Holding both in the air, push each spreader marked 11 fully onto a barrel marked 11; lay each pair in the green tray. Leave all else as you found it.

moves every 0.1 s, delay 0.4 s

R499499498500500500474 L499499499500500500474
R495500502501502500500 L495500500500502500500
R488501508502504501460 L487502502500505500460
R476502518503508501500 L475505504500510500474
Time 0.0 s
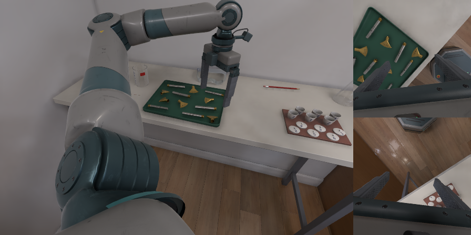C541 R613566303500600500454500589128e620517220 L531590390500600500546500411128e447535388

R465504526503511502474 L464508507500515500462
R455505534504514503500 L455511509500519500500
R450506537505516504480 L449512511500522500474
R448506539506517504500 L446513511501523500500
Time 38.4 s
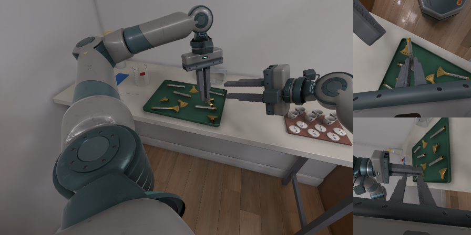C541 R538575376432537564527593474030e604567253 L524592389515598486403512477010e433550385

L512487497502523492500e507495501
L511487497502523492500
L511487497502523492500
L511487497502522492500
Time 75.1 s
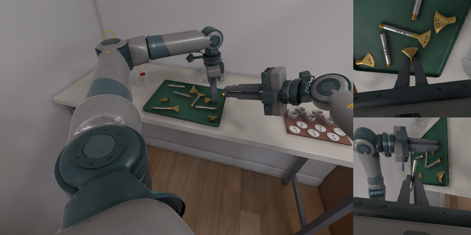C541 R538579380432538562528593474010e601569255 L539613416518598499505500600012e446552389

L499488498500501500500
L500482497501504500500
L501480496501508500500
L501481494501513500500
L501482493501518499500
L501484491502522499500
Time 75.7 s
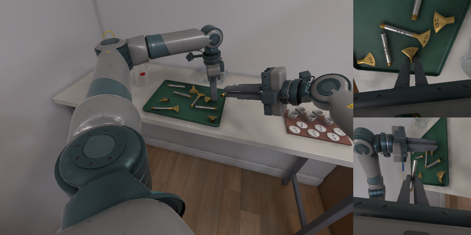C541 R538579379431538562528593474010e601569255 L539610416518598499506500600012e446552389

L501486491502523498500
L502487490502524498500
L502487491502524497500
L502487490502525497500
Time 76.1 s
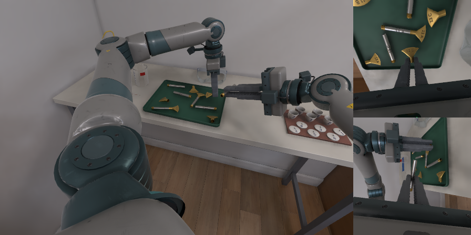C541 R538579380431538562528593474010e601569255 L539604414518598497525498597012e447551389

L501487491502524497500
L501488490502524497500
L501488490502524497500
L502488490503524497500e503496500
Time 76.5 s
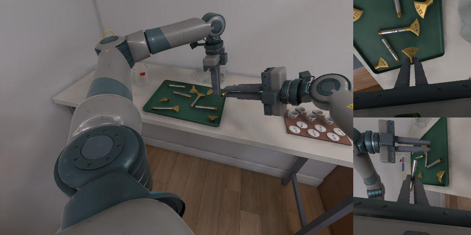C541 R538579380431538562528593474010e601569255 L540600411520598494551495586012e447551389

L502487491503524497500e502495500
L502487491503524496500
L501487491502524496500
L501487490502524496500
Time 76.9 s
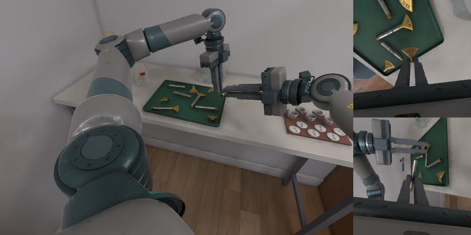C541 R538579380431538562528593474010e601569255 L541597409521597491573490567012e447550389

L501487490503524496500
L502487490503524495500
L502487490503524495500
L502488491503524495500
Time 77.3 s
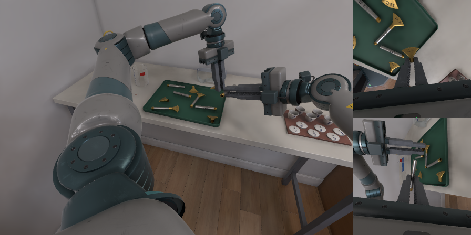C541 R538579380431538562528593474010e601569255 L541593406523597487589485544012e447549389

L502488491503524495500
L502488491503524495500
L502487490504524494500
L501487490504523494500
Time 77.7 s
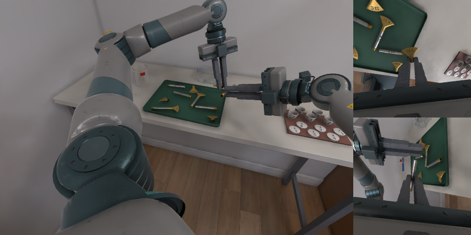C541 R538579380431538562528593474010e601569255 L542589403524596484596478516012e448548389

L501487490504523494500
L501487490503523494500
R498498498 L502488491503524494500
R492498498 L502487491504524493500
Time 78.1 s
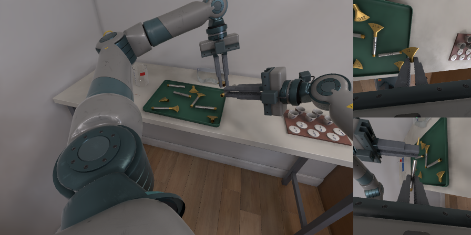C541 R538579380431538562528593474010e601569255 L543585400526595481595472488012e448548390

R484498498501500499500 L502487490504523493500
R479499499 L501488491504521494500
R478499501 L501490492503518495500
R485499503 L501492494502514496500
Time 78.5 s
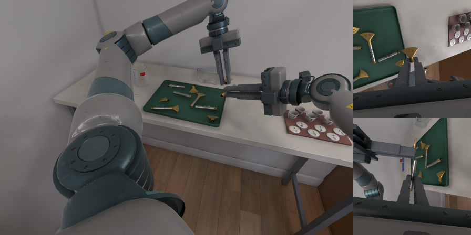C541 R538579379431538562528593474010e601569255 L543581398527594477585466461012e449548390

R493499505 L500494495502509497500
R500499505 L500496497501505498500
R502498503
R501498501
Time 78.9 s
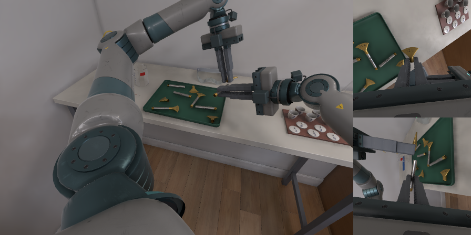C541 R531579380432538562528593475010e600568257 L544578395528593475572463441012e450548390

hold
hold
hold
R501499500500500501500
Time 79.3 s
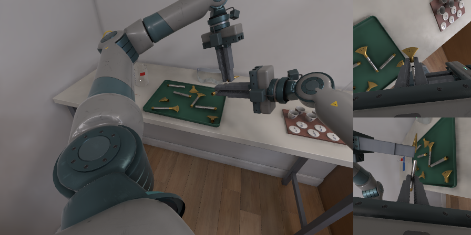C541 R531579382432538563528593475010e598568258 L544577395528592474568462438012e450548390

R503499502
R504498504
R504497505
R504496505500501500500
R503495504
R502495503
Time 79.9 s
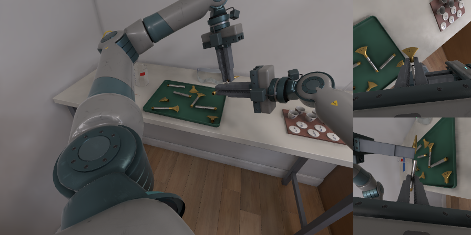C541 R532579383431537562528593475010e597568259 L544577395528592474569462438012e450548390

R501495502
R500495501
R500495501
hold
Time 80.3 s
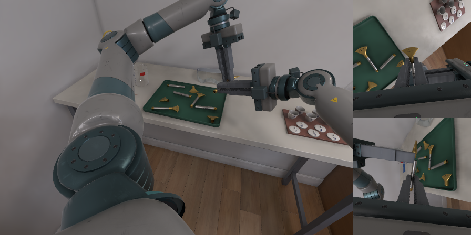C541 R534578385432537563527593474010e596567260 L544577395528592474569462438012e450548390

R500497500
R501498501
R502499501
hold
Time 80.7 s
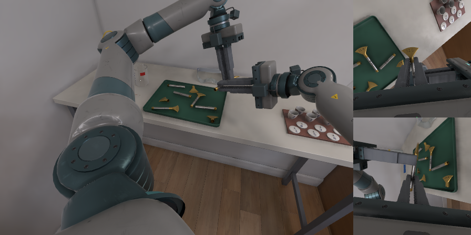C541 R534577386432538563527593474010e595566261 L544577395528592474569462438012e450548390

R502500500
hold
R501499499
hold
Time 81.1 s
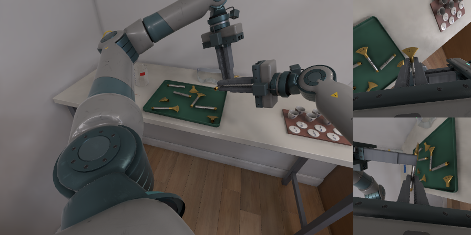C541 R534576386432538562527593474010e595566261 L544577395528593475569462438012e450548390

hold
R501499500 L499499498
R502499501
R504499503
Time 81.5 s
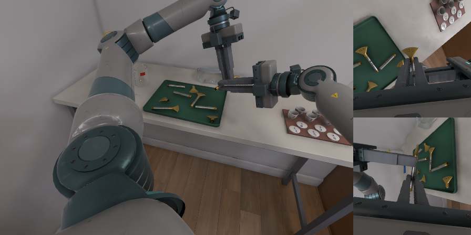C541 R534577386432537563527593474010e595566261 L544577395528592474569462438012e450548390

R504499504
R504499504
R505499504
R505499504
R505499504
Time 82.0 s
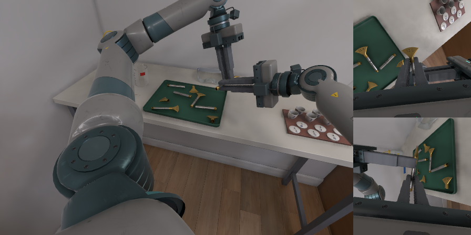C541 R535577387432537563527593474010e594566262 L544577395528592475569462438012e450548390

hold
hold
hold
R502498501500501500514
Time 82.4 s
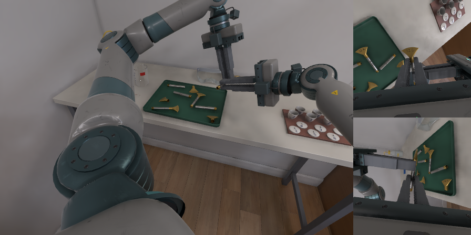C541 R536577389431537562527593475010e593566263 L544577395529593475569462438012e450548390

hold
hold
R499499498
R500499497500500500526
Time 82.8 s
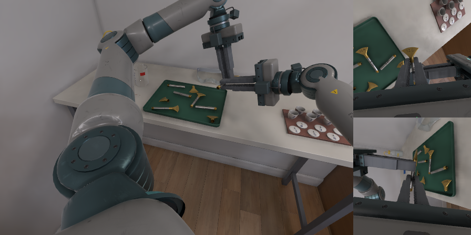C541 R537577389431537562527593475012e592566263 L544577395529593475569462438012e450548390

R504497494
R508495491500500500510 L500500499501500500500
R514491486498500499500 L498506505502500502500e502498500
R517489482496499497500 L497514512504500504500
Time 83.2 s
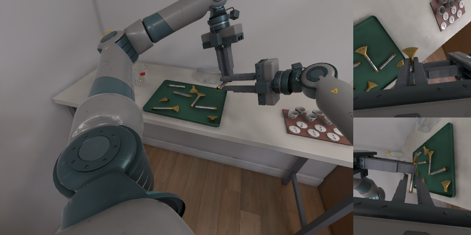C541 R537577390432537563527593474038e592566263 L544577395528592474569462438012e450548390

R520487479492498495500 L494525522507500508500
R521488478489497493500 L493535530510501510500
R520488480487497492500 L491544537512501512500
R517490482486497492500 L491547540513501513500
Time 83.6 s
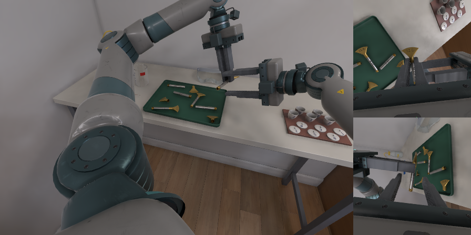C541 R540575387432539562528592473060e596564261 L544579396527593475569464437012e450547390

R512491486489497493500 L491547540513500513500
R508494489492498495500 L491545536512500512500
R504496493 L493540528510500509500
L495534519507500507500
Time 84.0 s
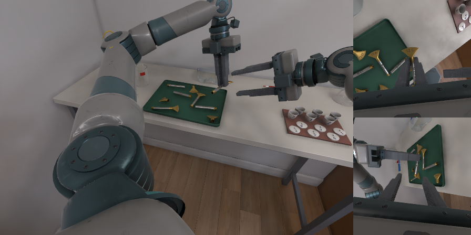C541 R548572380434551555535586463060e598553260 L542591407516598485572478434012e454549391

Re496500503 L497525510e506503501
L498518503
L500510500
L500505499501500500510
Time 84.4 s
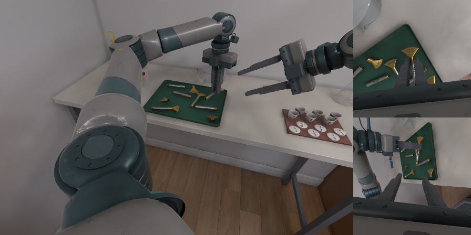C541 R551570377435559548541580456060e596548261 L539605417503600496573495432012e458551391

L500501499501500500509
hold
hold
hold
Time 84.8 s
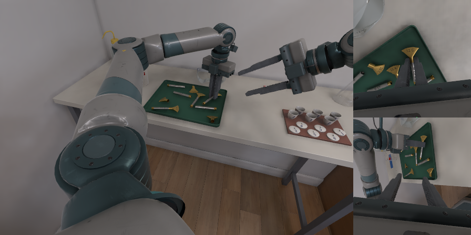C541 R551570377435559548541580456060e596548261 L538613420500600500573500432012e458552391

hold
L500494499
L500489499
L499480500
L498472502
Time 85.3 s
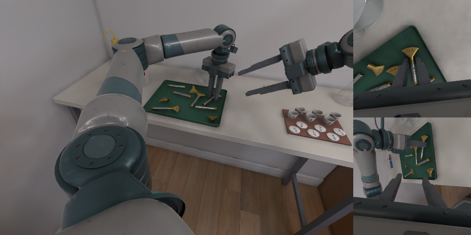C541 R551570377435559548541580456060e596548261 L538613420500600500573500432021e458552391

L496463505
L495457508500500500539
L494455509
L494458509
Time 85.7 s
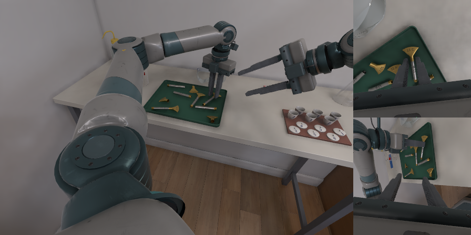C541 R551570377435559548541580456060e596548261 L538608421500600500573500432021e459551391

L494467507
L496477505500500500500
L497487503
hold
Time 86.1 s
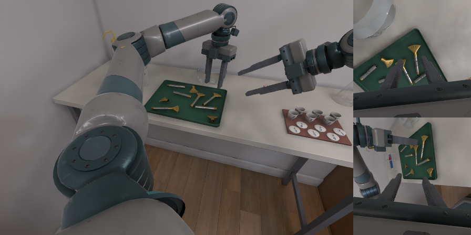C541 R551570377435559548541580456060e596548261 L537594424500600500573500432060e461548392

hold
hold
hold
hold
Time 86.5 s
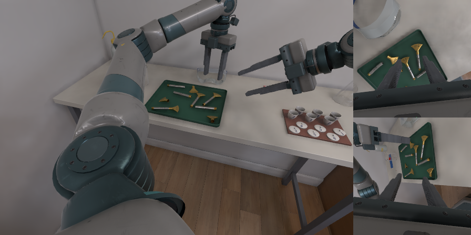C541 R551570377435559548541580456060e596548261 L535589426500600500573500432060e462546392

hold
hold
hold
hold
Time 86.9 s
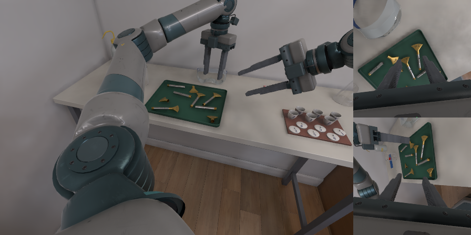C541 R551570377435559548541580456060e596548261 L535588426500600500573500432060e462546392

hold
hold
hold
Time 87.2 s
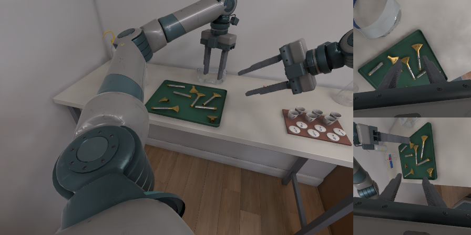C541 R551570377435559548541580456060e596548261 L535589426500600500573500432060e462546392

hold
L500498498
done
